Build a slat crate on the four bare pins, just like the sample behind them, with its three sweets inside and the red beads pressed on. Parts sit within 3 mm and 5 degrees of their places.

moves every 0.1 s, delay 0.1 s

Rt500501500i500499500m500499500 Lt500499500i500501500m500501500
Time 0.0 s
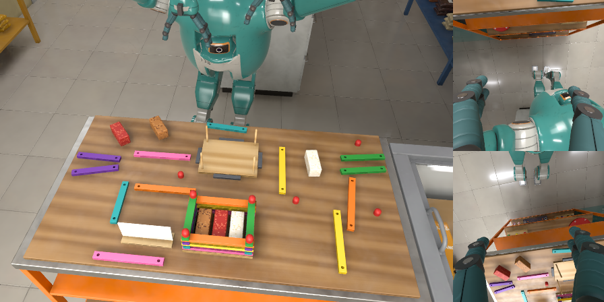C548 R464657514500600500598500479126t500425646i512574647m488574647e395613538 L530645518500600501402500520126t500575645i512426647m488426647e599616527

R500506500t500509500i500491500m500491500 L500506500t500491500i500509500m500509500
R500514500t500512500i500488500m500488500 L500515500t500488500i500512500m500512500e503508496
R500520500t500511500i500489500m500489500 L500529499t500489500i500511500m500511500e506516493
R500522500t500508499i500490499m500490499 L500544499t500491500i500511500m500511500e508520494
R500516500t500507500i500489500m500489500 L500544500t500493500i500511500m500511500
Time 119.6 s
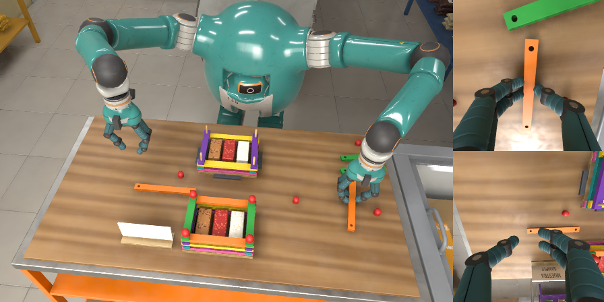C548 R434673410500600500600500492031t500476645i512523647m488524646e406633477 L584705393498600500597502475014t500517646i512485647m488486647e629635453

Lt500492498
hold
hold
L499494501
L497485502
L489471507e498489504
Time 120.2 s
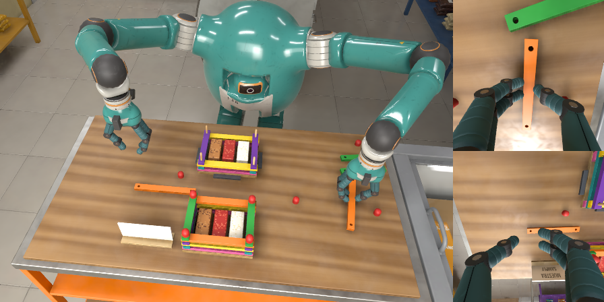C548 R434674410500600500600500492031t500476645i512523647m488524646e406633477 L584702394498600501597502475014t500516646i512485647m488485647e630634453

L479461515500503500500
L467462523500511500500
R500500500 L459470529500519500500
L454479532501526500500
L451484533501530500500e481486491
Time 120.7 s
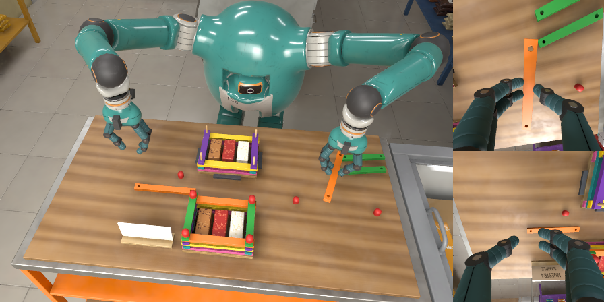C548 R434673410500600500600500492031t500476645i512523647m488524646e406634477 L565685406498600501587502451014t500516646i512485647m488485647e625627453

Re501497501 L450489534500532500500e479485490
L450491535500532500500e475486488
L450494535500532500500e471487486
L450495534500532500500e467488486
L451496534501531500500e463489486
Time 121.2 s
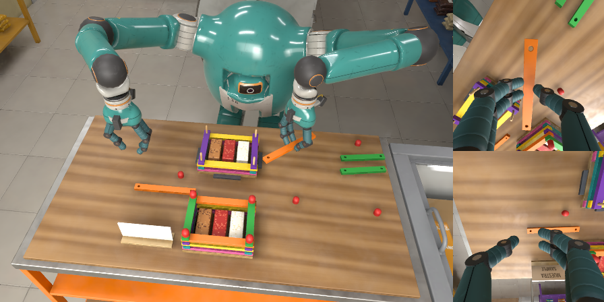C548 R434674410500600500600500492031t500476645i512523647m488524646e406633477 L538680425499600502544502410014t500516646i512485647m488485647e610620446

L452497533501530500500e460490487
L453497532500528501500e459490489
L454498531500526501500e458492490
L456500530500520500500e457493493
L460504527501512500500e459494496
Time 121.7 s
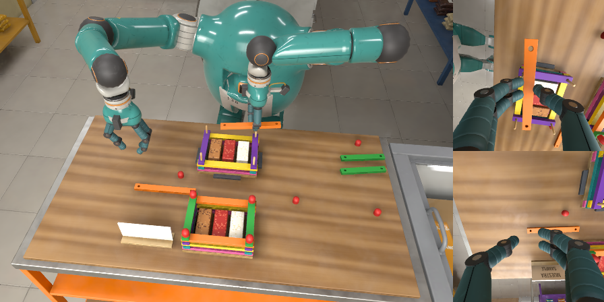C548 R434674410500600500600500492031t500476645i512523647m488524646e406633477 L513679442501600502496502400014t500516646i512485647m488485647e587615440

L471506520500506501500e470498497
L483506512500502501500e483500498
L494505505
L499502500
L500500499
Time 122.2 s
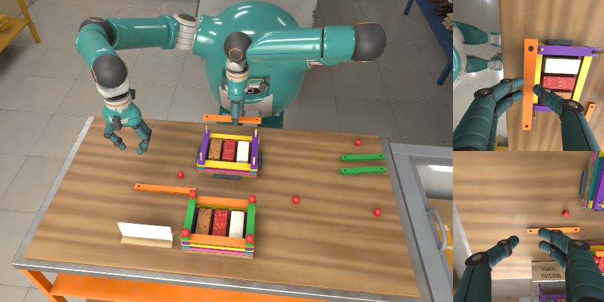C548 R434674410500600500600500492031t500476645i512523647m488524646e406633477 L504682448500600502491502400014t500516646i512485647m488485647e578614439

hold
hold
L500500500
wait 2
L500501497
L500502494
L499504490499500501500
L499505489
L500506493499500501500
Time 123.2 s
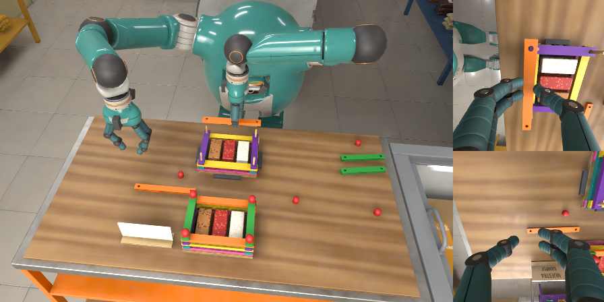C548 R434674410500600500600500492031t500476645i512523647m488524646e406633477 L504683445499600502491502400014t500516646i512485647m488485647e578616438

L500507497
L500507499
L500505500
L500503500
hold
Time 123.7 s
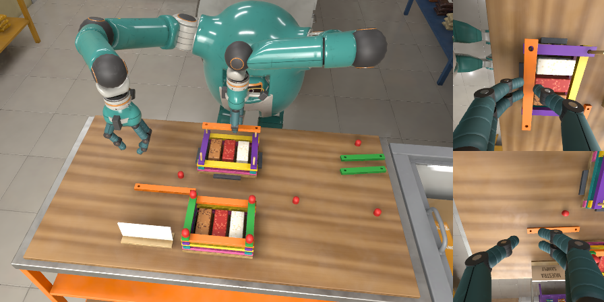C548 R434674410500600500600500492031t500476645i512523647m488524646e406633477 L504686444499600501491501400014t500516646i512485647m488485647e579617438

hold
hold
L500508501t500496498i500502499m500503499
L500515501t500499500i500501500m500501500
L500515500t500502500i500499500m500498500
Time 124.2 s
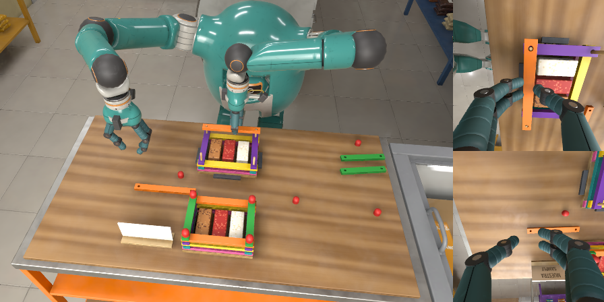C548 R434674410500600500600500492031t500476645i512523647m488524646e406633477 L504690444499600501491501400015t500516646i512485647m488485647e578618437

L500511500t500503500i500497500m500497500
Lt500504500i500496500m500496500
Lt500508500i500492500m500493500
L500500500t500506500i500494500
Lt500504499
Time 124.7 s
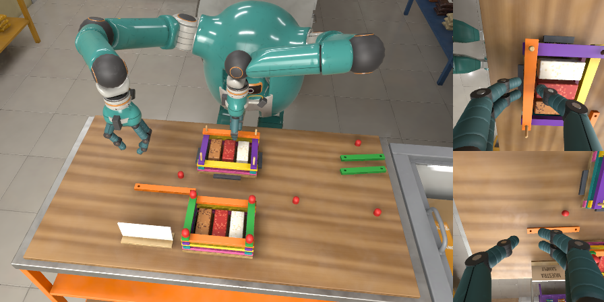C548 R434674410500600500600500492031t500476645i512523647m488524646e406633477 L504693444499600501491501400029t500524646i512478647m488478647e578619436

hold
hold
R505501498500502500500 L502492499
R511504495500506500500 L508484498
R515509493500517500500 L524478495
R516513492500527500500 L541477491e544494511
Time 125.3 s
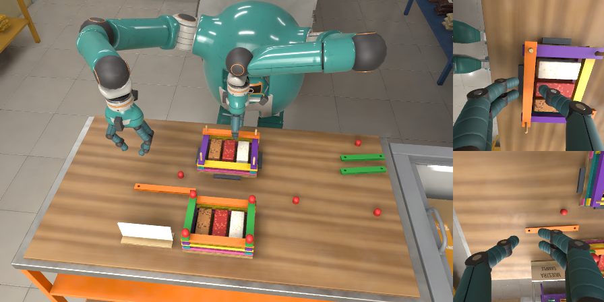C548 R437675409500600500599500485031t500476645i512523647m488524646e408633475 L506688443499600501491501400031t500525645i512476647m488477647e584618438

R516513492500532500500 L553480489e554497515
R515513493500535499500 L559484488500500499500e558503518
R515514493499536499500 L560488487e557509520
R515514493499536500500 L560491487e554513523
R515513493500536500500 L559492487e550514526
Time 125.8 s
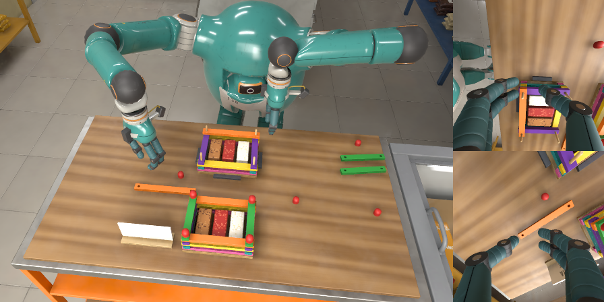C548 R446682405501600499571499430031t500476645i512523647m488524646e412635471 L536679437499600501491501400031t500525645i512476647m488476647e614620448

R514514494500536499500 L558493487
R513515494499536500500 L555494488499500499500
R513517494499536500500e507501495 L550495489
R513520494499533500500e508503493 L537497492500500498500
R513523494500529500500e509507491 L523499495
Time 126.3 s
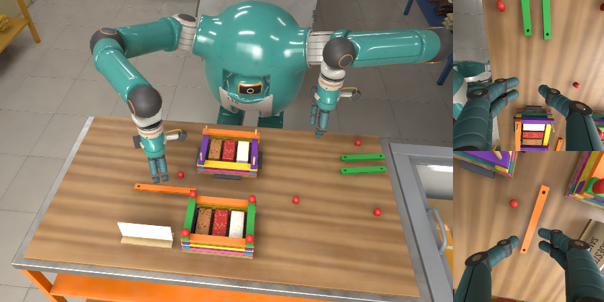C548 R453690401500600498513498401031t500476645i512523647m488524646e417636467 L565675431499600500491500400031t500525645i512476647m488476647e634629462

R509524495500518500500e507508492 L510500497
R505520497e501508497 L503500499
R501511499e500503499 L500500500500500500500
R500503500500500499500e499500501
Re499500501
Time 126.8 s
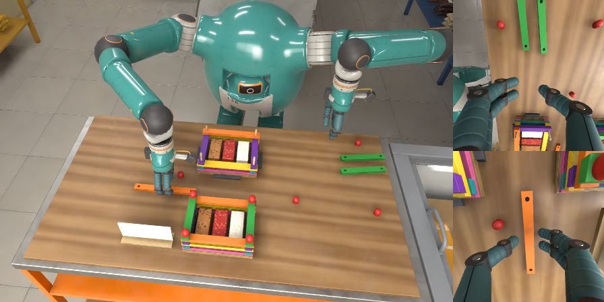C548 R457700400499600498491498400031t500476645i512523647m488524646e419639465 L569675430500600500490500400031t500525645i512476647m488476647e635630464

hold
hold
hold
hold
R500505499t500505500i500495500m500496500
R500510499
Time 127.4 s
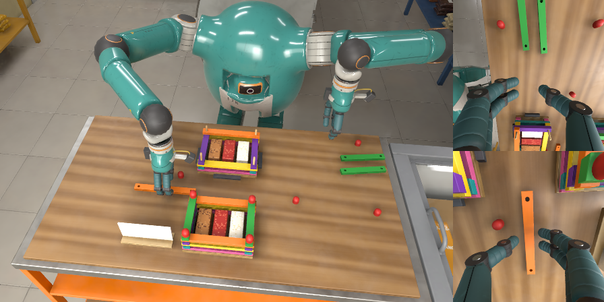C548 R457700400500600498491498400030t500476645i512523647m488524646e418639465 L569675430500600500490500400031t500525645i512476647m488476647e635630464

R500511499i500495500m500496500
R501509500t500505500i500495500m500496500
R501505500t500504500i500495500m500496500
R500502500t500504500i500495500m500496500
Rt500505500i500494500m500496500
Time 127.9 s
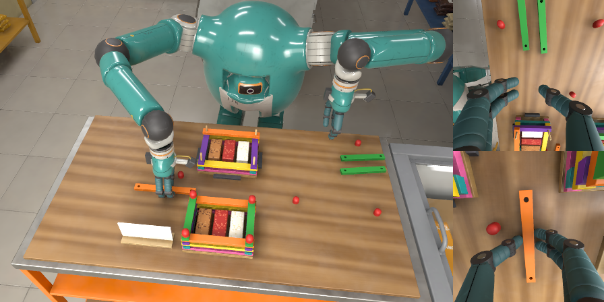C548 R457704399500600498491498400017t500483645i512516647m488517646e418641464 L569675430500600500490500400031t500525645i512476647m488476647e635630464

Rt500499500i500499499m500496500
Ri500500499m500495500
Rt500504498i500496498m500499499
Rt500508498i500494499m500498499
Ri500494499
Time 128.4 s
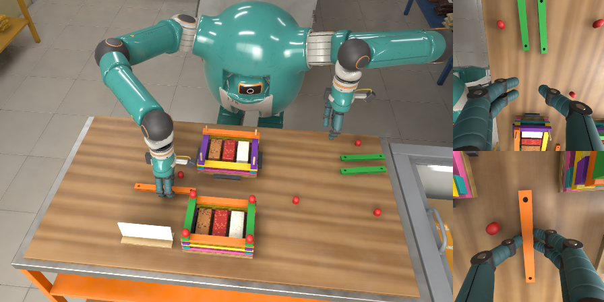C548 R457704399500600498491498400015t500483645i512514647m488515646e418641464 L569675430500600500490500400031t500525645i512476647m488476647e635630464

Rt500507498
Rm500497499
R500500500
R501494500
R504486501
R516476504
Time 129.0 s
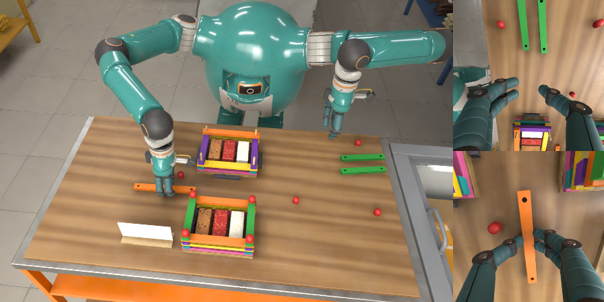C548 R458701400500600498491498400014t500484646i512515647m488516646e418640464 L569675430500600500490500400031t500525645i512476647m488476647e635630464

R530471508
R542472512
R548475513e523483494
R551478514e528482493
R552481514 L500500500
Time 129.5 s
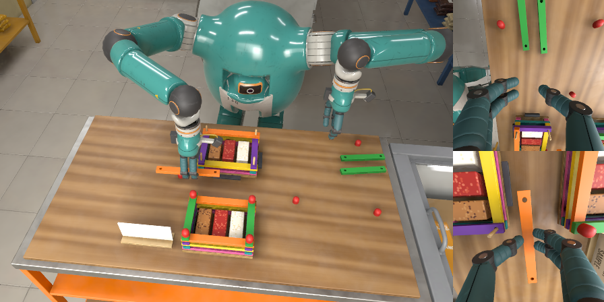C548 R480687406500600498491498400014t500484646i512515647m488516646e429631462 L569675430500600500490500400031t500525645i512476647m488476647e635630464

R549485514
R543486512500500500500
R531490509
R519495505
R509498502
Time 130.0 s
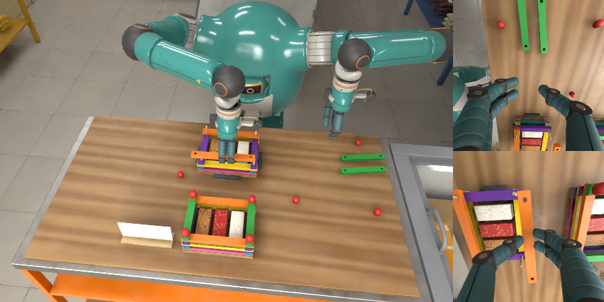C548 R500681411500600498491498400014t500484646i512515647m488516646e442628459 L570675430500600500490500400031t500525645i512476647m488476647e635630464

R503500501
hold
hold
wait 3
R500501503500501500500
R501502506500502499500
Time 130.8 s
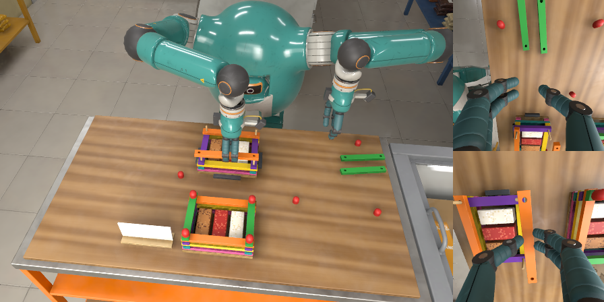C548 R500681412500600498490498400014t500484646i512515647m488516646e442628459 L569675430500600500490500400031t500525645i512476647m488476647e635630464

R501503508500503498500
R501505510499503498500
R500506507e494497503
R500507503
R501506500
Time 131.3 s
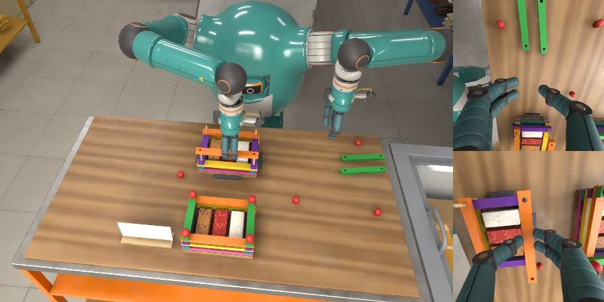C548 R501684416502600497487497401014t500484646i512515647m488516646e438627460 L569675430500600500490500400031t500525645i512476647m488476647e635630464

R500506500
R500503500
hold
hold
R500508500t500503499i500497499m500498499
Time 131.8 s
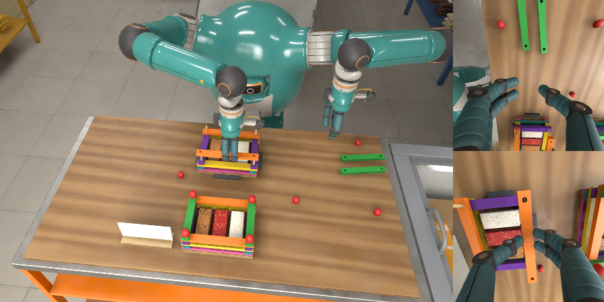C548 R501685416502600497487497401014t500484646i512515647m488516646e438628460 L569675430500600500490500400031t500525645i512476647m488476647e635630464

R500515500t500499500i500499500m500499500
R500515500t500498500i500502500m500502500
R500511500t500497500i500503500m500503500
R500506500t500497500i500504500m500505500
Rt500494500i500508500m500507500
